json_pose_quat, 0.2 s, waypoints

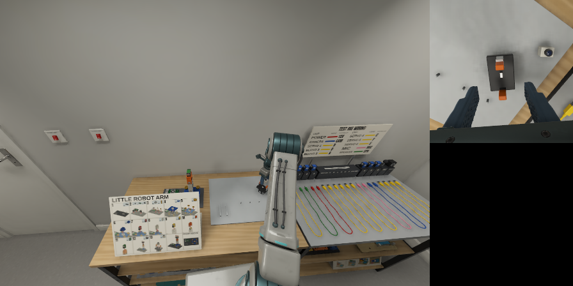R 597 -264 123, 0 0 -100, 56 -83 0, 59. Base. Camera 11 139 858, 81 -10 -57, -12 -99 0
{"arm": {"position": [0.597, -0.264, 0.123], "rotation": [0.000, -0.957, -0.291, -0.001], "gripper": 0.059}, "base": [0.000, 0.000, 0.000]}

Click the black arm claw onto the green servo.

{"arm": {"position": [0.597, -0.264, 0.112], "rotation": [-0.001, -0.957, -0.290, -0.002]}, "base": [0.000, 0.000, 0.001]}
